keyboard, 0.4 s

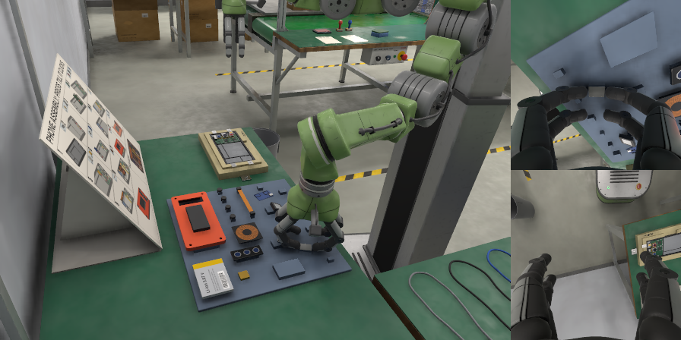R -51 324 1180, 0 100 0, 12 0 -99, 126, tips 18 -74 147, 18 74 147, -18 74 147, -18 -74 147. L 125 534 568, 1 99 12, -99 0 11, 22, tips 18 19 131, 18 -19 130, -18 -20 131, -18 19 130. Camera 537, 2 54 84, 100 -5 0

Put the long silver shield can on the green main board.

L> x10 thumb 0 -5 0 index 0 5 0 middle 0 5 1 ring 0 -6 0
